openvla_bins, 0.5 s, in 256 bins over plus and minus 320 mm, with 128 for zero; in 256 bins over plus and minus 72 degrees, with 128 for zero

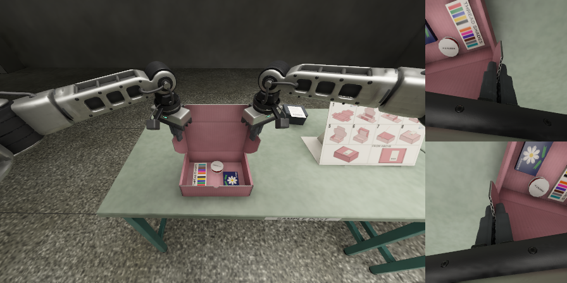R 144 -18 509, -2 65 76, -87 37 -33, 2. L -120 -16 508, 2 65 76, -88 -36 33, 2. Base. Head 0 43. Camera 528, 0 -73 -68

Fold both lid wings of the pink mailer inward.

122 140 123 151 157 169 0 135 140 123 151 99 87 0 128 128 128 128 128
